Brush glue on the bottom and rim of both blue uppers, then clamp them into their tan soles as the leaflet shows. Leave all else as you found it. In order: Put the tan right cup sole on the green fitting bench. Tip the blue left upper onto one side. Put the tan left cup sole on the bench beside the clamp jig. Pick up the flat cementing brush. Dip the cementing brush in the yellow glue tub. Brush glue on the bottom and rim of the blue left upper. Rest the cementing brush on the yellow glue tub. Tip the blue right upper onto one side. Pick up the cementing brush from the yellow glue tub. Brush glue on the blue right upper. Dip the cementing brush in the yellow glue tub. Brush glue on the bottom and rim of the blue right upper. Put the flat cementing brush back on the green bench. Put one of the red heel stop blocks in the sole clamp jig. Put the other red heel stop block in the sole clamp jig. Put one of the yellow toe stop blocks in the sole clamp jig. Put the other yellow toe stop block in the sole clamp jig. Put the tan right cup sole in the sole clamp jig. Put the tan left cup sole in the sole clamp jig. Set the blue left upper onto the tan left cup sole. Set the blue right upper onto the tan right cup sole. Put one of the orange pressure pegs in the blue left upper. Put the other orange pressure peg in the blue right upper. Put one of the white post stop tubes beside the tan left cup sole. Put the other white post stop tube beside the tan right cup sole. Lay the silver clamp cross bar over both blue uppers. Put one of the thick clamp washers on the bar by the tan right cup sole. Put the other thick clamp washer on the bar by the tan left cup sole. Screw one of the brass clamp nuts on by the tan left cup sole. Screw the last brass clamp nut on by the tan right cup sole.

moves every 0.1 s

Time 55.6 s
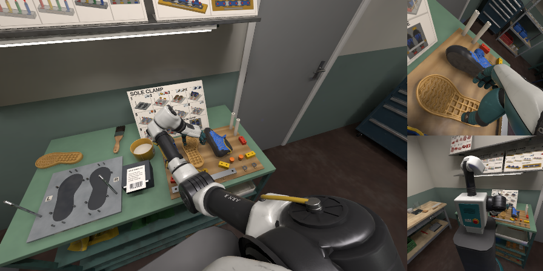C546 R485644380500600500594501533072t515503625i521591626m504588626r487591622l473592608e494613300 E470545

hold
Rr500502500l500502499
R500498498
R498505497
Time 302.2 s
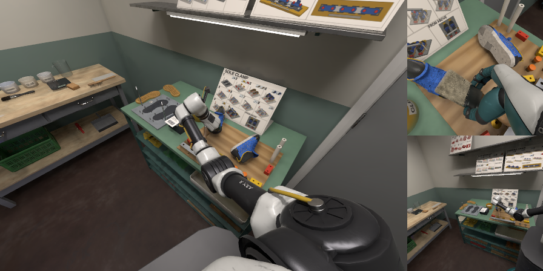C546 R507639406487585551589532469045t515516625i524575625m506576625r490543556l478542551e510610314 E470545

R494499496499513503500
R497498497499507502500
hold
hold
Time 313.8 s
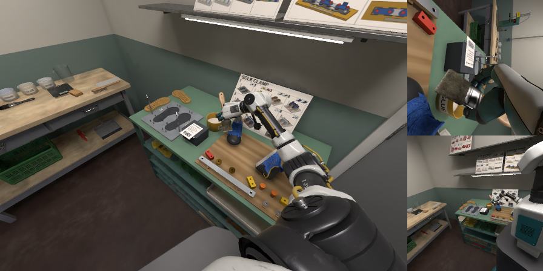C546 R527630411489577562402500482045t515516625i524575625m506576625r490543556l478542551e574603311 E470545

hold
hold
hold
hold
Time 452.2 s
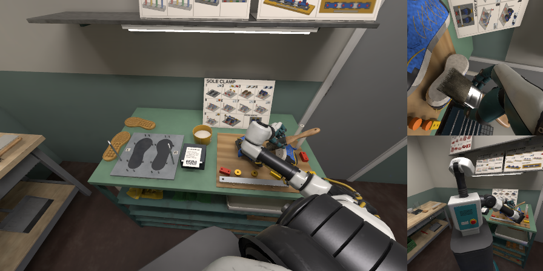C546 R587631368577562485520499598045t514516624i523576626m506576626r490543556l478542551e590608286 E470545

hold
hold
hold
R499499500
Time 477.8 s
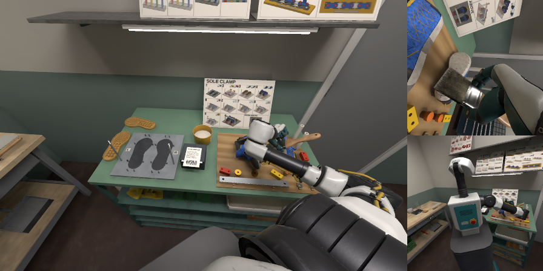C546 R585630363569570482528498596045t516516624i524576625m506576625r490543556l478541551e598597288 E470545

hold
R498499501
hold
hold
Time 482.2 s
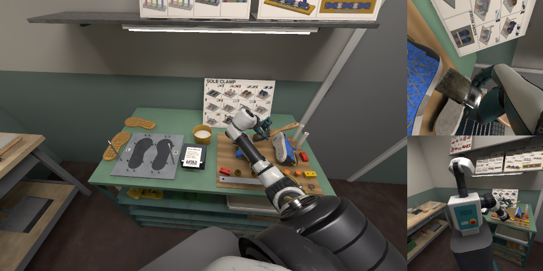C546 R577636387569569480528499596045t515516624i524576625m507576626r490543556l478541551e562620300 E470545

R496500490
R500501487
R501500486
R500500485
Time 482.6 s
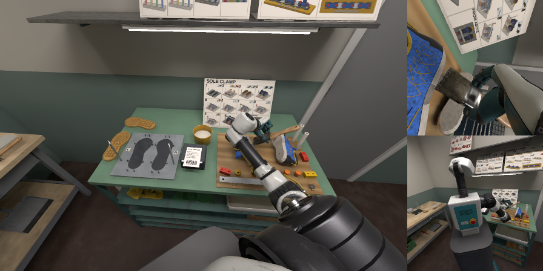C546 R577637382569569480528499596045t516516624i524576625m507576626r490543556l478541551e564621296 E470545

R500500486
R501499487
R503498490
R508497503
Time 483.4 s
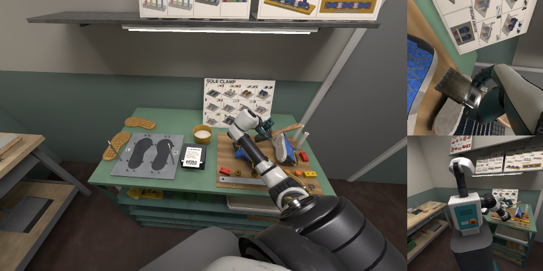C546 R579636386569569480529500596045t516516624i524576625m507576626r490543556l478541551e564620299 E470545

R485498501
R491499492
R497499488
R501500486t501531492
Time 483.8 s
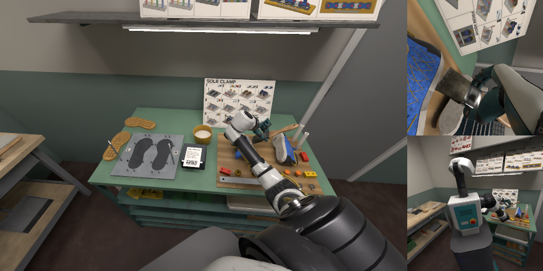C546 R576636384569569480528499596045t516516624i524576625m507576626r490543556l478541551e562621298 E470545

R501501486
R500500486
R500499487
R502497488
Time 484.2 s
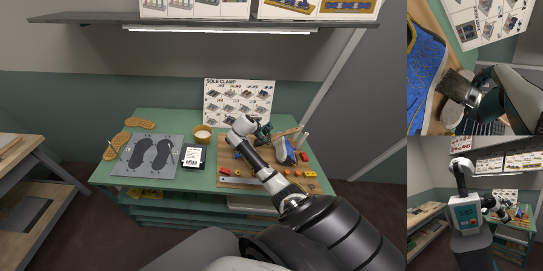C546 R577637379569569480528499596045t515516624i524576625m507576626r490543556l478541551e566622294 E470545

R505495489
R512490493
R517486498
R512489500
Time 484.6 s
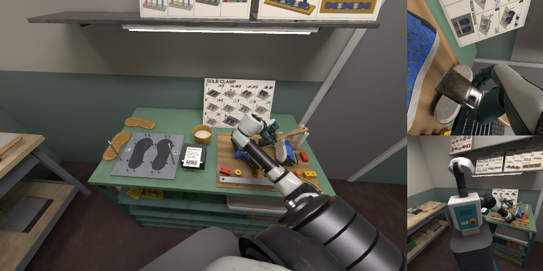C546 R582634377570569480528499596045t515516624i524576625m507576626r490543556l478541551e574618293 E470545

R504495500
hold
hold
hold
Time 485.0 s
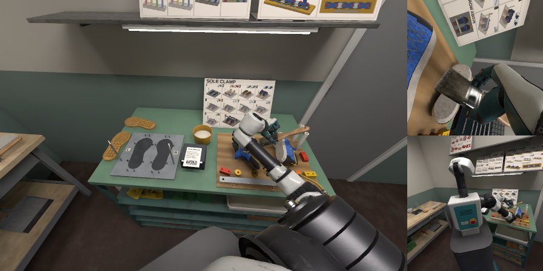C546 R583633377569569480528499596045t515516624i524576625m507576626r490543556l478541551e576617293 E470545

hold
R493494505499496503500
R486489512498491506500
R477487519498487511500
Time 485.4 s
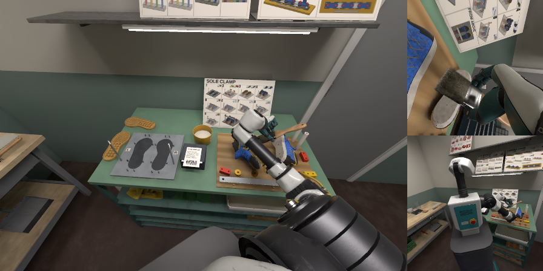C546 R579631380567573484520503598045t515516624i524576625m507576626r490543556l478541551e576616295 E470545

R470489523498484515500
R461495524497481520500
R456501522497480523500
R456500517497482522500
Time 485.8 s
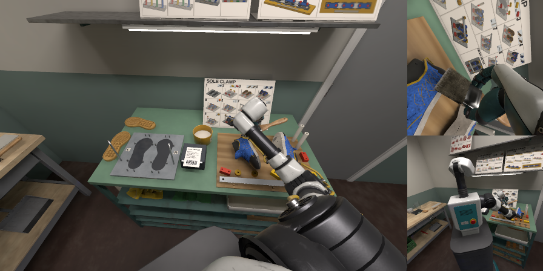C546 R562631390546589496492509599045t515516624i524576625m507576626r490543556l478541551e575612300 E470545

R460496513498485519500
R468493509499488515500
R477492505500492511500
R487494501500496506500
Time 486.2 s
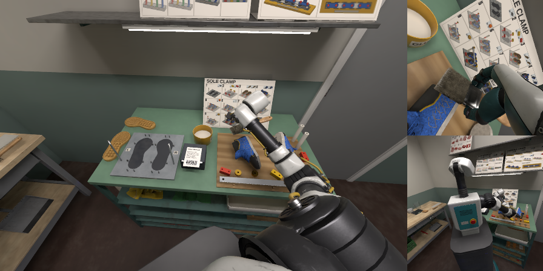C546 R550629394529596500476508597045t515516624i524576625m507576626r490543556l478541551e575609304 E470545

hold
R499498499
hold
Rt504531492
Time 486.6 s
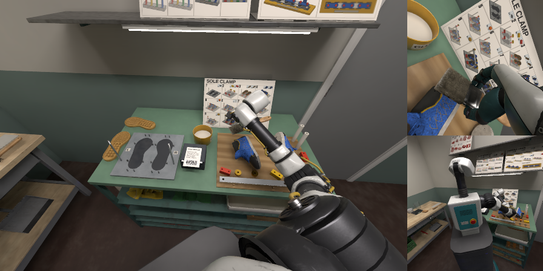C546 R549629394528596500475507597045t515516624i524576625m507576626r490543556l478541551e575609304 E470545

B498498496
B491494486
B482489472
B475484462
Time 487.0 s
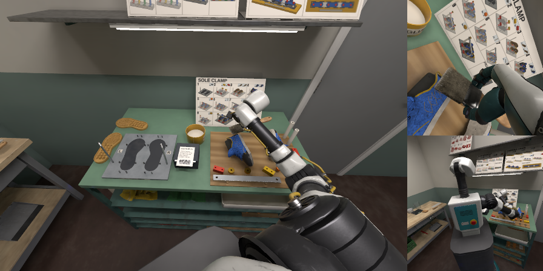C546 R551629393528596499476508597045t516516624i524576625m507576626r490543556l478541551e576609304 E470545

B472482458
B474483461
B481488470
B490494484
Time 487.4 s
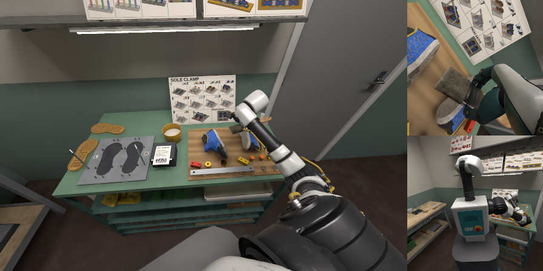C546 R548629394527596500475507597045t516516624i524576625m507576626r490543556l478541551e571609306 E470545

hold
hold
hold
hold
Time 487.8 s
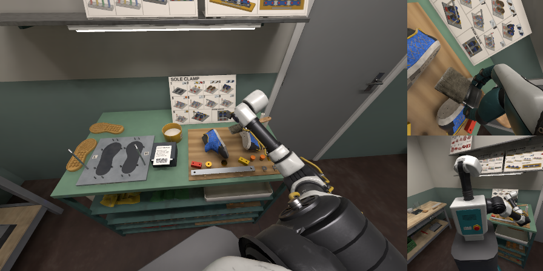C546 R550629394528596500475508597045t516516624i524576625m507576626r490543556l478541551e576609303 E470545

Rt501531492
hold
hold
hold
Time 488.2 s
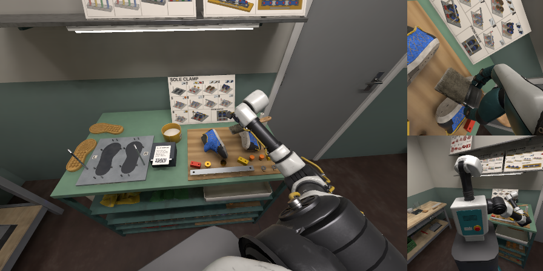C546 R549629394528596500475507597045t515516624i524576625m507576626r490543556l478541551e575609304 E470545

hold
hold
R508501500496497498500
R518504502491492496500
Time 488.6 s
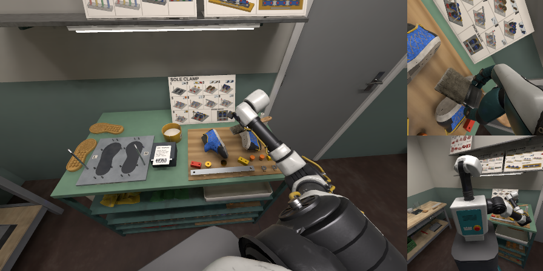C546 R552630394530595497473512595045t515516624i524576625m507576626r490543556l478541551e576608304 E470545

R531506503486487494500
R541508502483482493500
R552508500482474494500
R559507498483468495500
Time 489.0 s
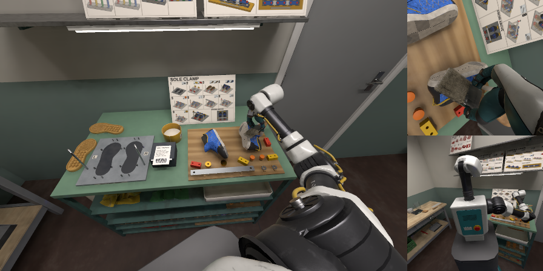C546 R571634395541590485448537577045t515516624i524576625m507576626r490543556l478541551e581600308 E470545

R556508497488465499500
R548513496492463503500
R538517495498464507500
R529520496503465511500
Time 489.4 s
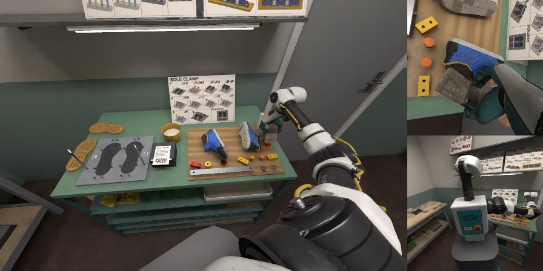C546 R589641394540591499415538538045t515516624i524576625m507576626r490543556l478541551e587590309 E470545

R522520496507469514500
R516518497511472516500t504531492m499484495
R514515497514476516500
R512509496516480516500
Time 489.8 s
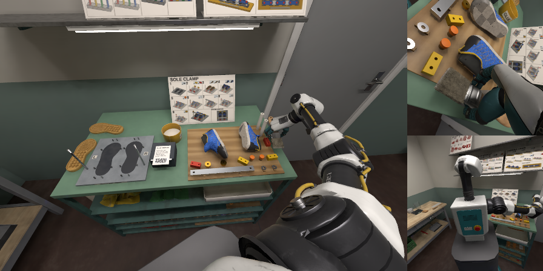C546 R596649395515596525401513506045t516516624i524576625m507576626r490543556l478541551e589586309 E470545

R510504494516485514500
R507499494514490510500
R504497495510494506500
R501496496505497502500
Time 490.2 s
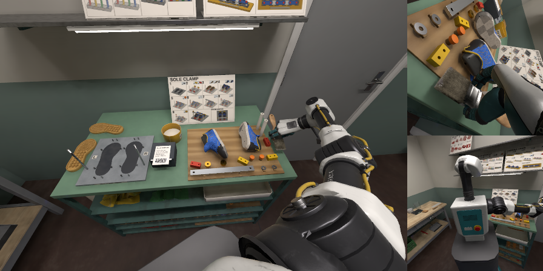C546 R599650395498591542400500494045t516516624i524576625m507576626r490543556l478541551e589584310 E470545

hold
hold
R497498497500500500500
hold
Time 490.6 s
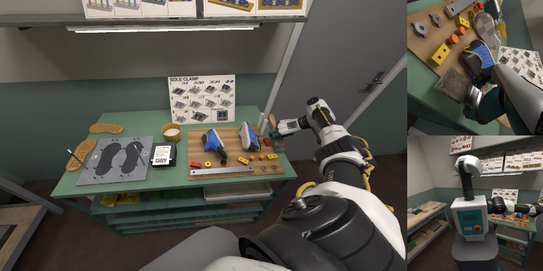C546 R599650395497591542400500494045t516516624i524576625m507576626r490543556l478541551e589584310 E470545

R498493496501499502500
R499483495502497506500
R494473494503495511500t501531492
R479468492504491516500
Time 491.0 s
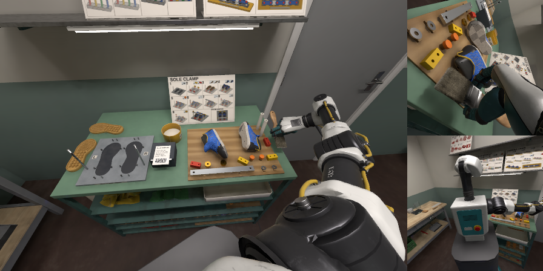C546 R597643394485588545401489488045t516516624i524576625m507576626r490543556l478541551e588581312 E470545

R463469491502487517500
R447476494497483513500
R436484500493482506500
R430489505491483499500
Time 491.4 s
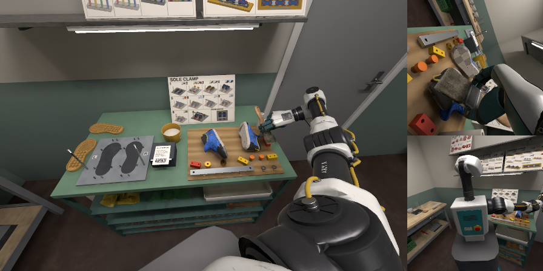C546 R575635394462586534409473467045t515516624i524576625m507576626r490543556l478541551e582581318 E470545

R430492507490485493500
R431493509491487489500
R431493511493490486500
R432492511497493484500
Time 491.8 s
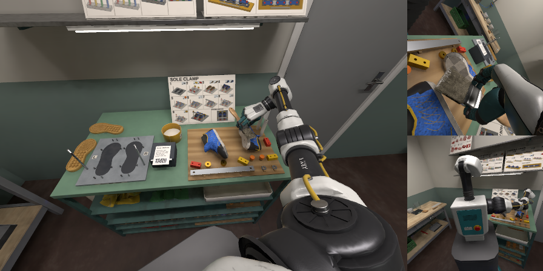C546 R547633398473595517413484454045t515516624i524576625m507576626r490543556l478541551e566586326 E470545

R432491509500496484500
R433489508504500486500
R434489506508504489500
R434488505511506492500
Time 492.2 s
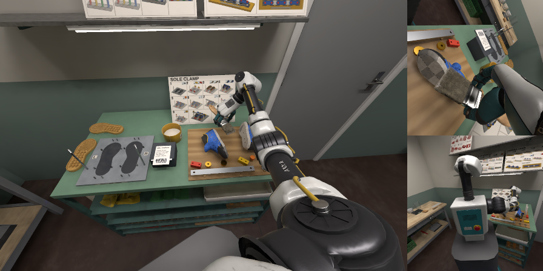C546 R521630402492597524411504455045t515516624i524576625m507576626r490543556l478541551e550594327 E470545

R435488504514508497500
R434489505518509502500
R437493508520510507500
R438497514522511510500
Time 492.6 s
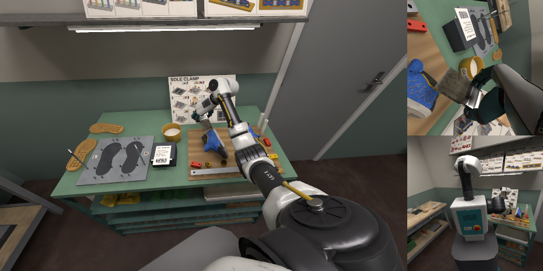C546 R494626407494587548405510470045t515516624i524576625m507576626r490543556l478541551e537605322 E470545

R439501517522511511500
R438503517521510511500
R437503514520509509500
R437500508519507507500
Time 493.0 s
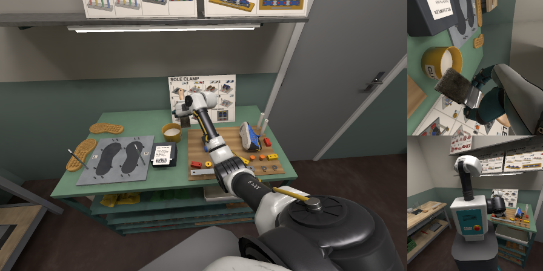C546 R468627415491569572401502486045t515516624i524576625m507576626r490543556l478541551e520613315 E470545

R441496502516506505500
R453494498513504504500
R469494497509502502500
R486497498
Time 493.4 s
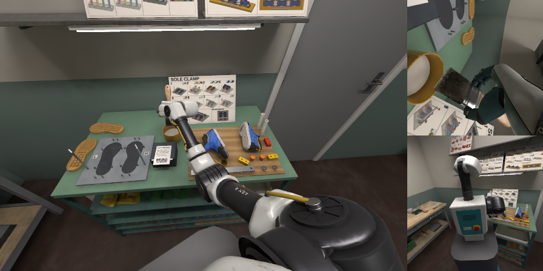C546 R451625415492557582400500491045t515516624i524576625m507576626r490543556l478541551e506614308 E470545

R496498499
hold
hold
hold
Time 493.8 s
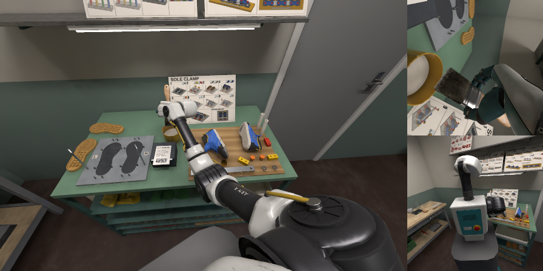C546 R450625415492556582400500491045t515516624i524576625m507576626r490543556l478541551e504613308 E470545

hold
R499498497
hold
hold
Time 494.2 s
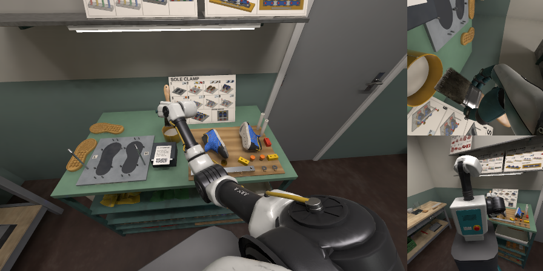C546 R450625415492556582400500491045t515516624i524576625m507576626r490543556l478541551e504614307 E470545

hold
R501510499503501501500
R501522499505501501500
R502530498506501501500
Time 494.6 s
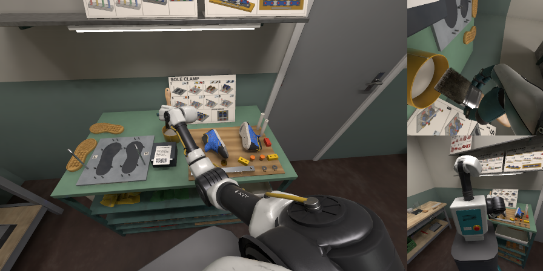C546 R451631415492553585400499491045t515516624i524576625m507576626r490543556l478541551e505616306 E470545

R501528498506501501500
R501527497
R500523496502500500500
R500520496
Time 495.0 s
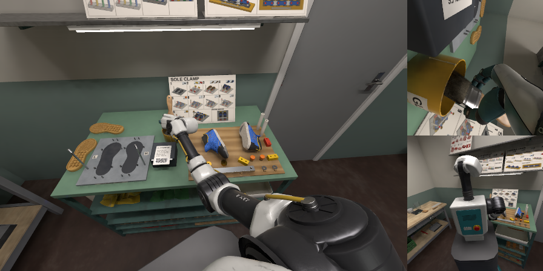C546 R451642415492549587400499492045t515516624i524576625m507576626r490543556l478541551e507619302 E470545

R500518496501500500500
R500510499
R500503502
R500498505
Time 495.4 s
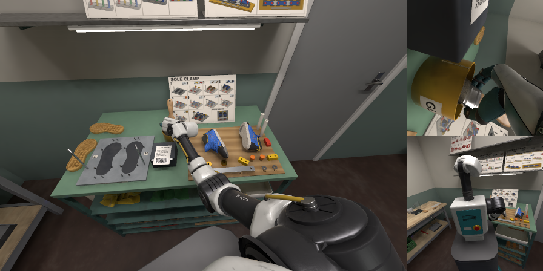C546 R451647416493548587400499492045t515516624i524576625m507576626r490543556l478541551e507619302 E470545

R499498504
R499497502
hold
hold
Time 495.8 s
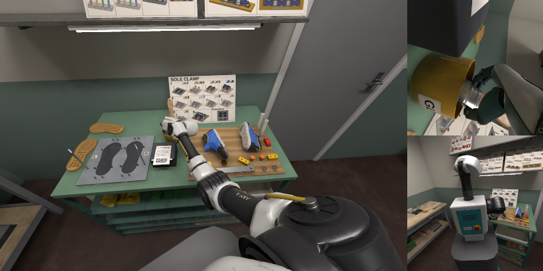C546 R451647417492548587400499492045t515516624i524576625m507576626r490543556l478541551e507618304 E470545

hold
hold
R500490498
R500482498t503531492i499485497
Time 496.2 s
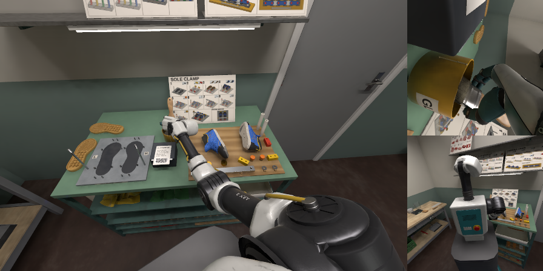C546 R451644417492548587400499492045t515516624i524576625m507576626r490543556l478541551e507618304 E470545

R499476498
R499475498
R499470499
R502467500500501500500
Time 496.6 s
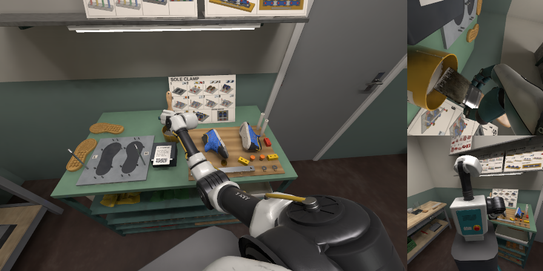C546 R451634417493548587400499492045t516516624i524576625m507576626r490543556l478541551e506617304 E470545

R512470503498506501500
R526478505496512502500
R541490506494520504500
R552500506492527505500
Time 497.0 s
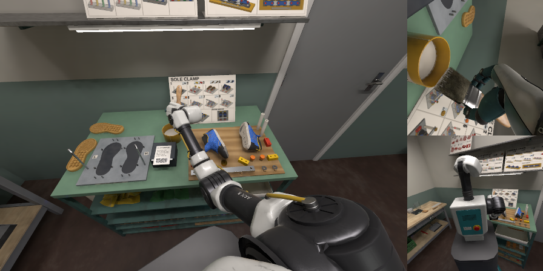C546 R465628419509554583401495514045t516516624i524576625m507576626r490543556l478541551e509618305 E470545

R557506506492532503500
R557508506492535502500
R554509508492536500500
R551508512493537500500
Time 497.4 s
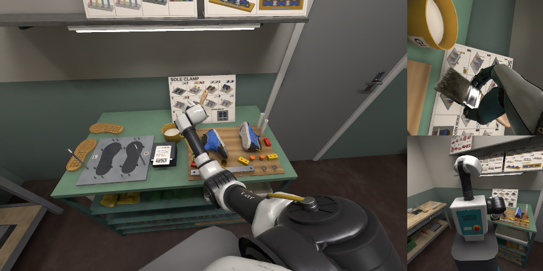C546 R489632422544564563420497560045t516516624i524576625m507576626r490543556l478541551e512619305 E470545

R549507516494538500500
R551507517495538500500
R555507513496538500500
R559508505497536501500
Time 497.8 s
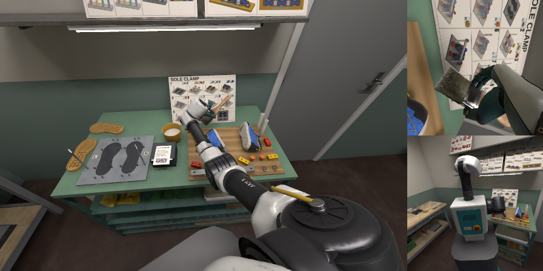C546 R512636427568568527462501592045t516516624i524576625m507576626r490543556l478541551e512609315 E470545

R557511493499531502500
R554512483501526501500
R543512480502519500500
R530508483502513500500
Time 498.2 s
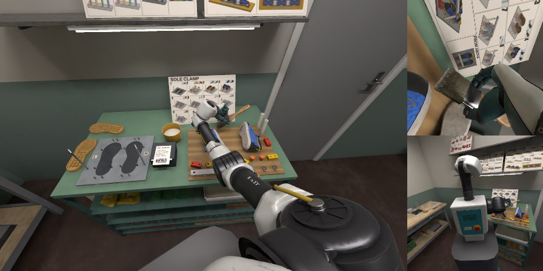C546 R533642421571570504495499600045t516516624i524576625m507576626r490543556l478541551e518609318 E470545

R515504489501507500500
hold
hold
hold
